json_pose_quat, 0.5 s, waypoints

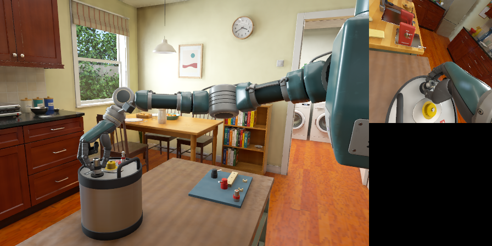R 696 46 1043, -12 8 -99, 54 84 0, 18, tips 15 29 124, 24 62 125, 6 62 125, -10 40 63, -21 39 57. Base. Camera 147 521 1310, 46 -87 -19, -88 -47 2
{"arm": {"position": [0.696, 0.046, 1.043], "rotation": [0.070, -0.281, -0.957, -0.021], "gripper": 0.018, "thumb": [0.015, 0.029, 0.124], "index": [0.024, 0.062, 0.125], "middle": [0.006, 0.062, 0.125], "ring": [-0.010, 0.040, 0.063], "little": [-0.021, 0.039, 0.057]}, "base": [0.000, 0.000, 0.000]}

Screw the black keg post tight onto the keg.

{"arm": {"position": [0.694, 0.045, 1.044], "rotation": [0.059, -0.600, -0.797, -0.044], "gripper": 0.004, "thumb": [0.017, 0.041, 0.121], "index": [0.022, 0.055, 0.123], "middle": [0.006, 0.055, 0.122], "ring": [-0.010, 0.040, 0.059], "little": [-0.021, 0.039, 0.053]}, "base": [0.000, 0.000, -0.001]}
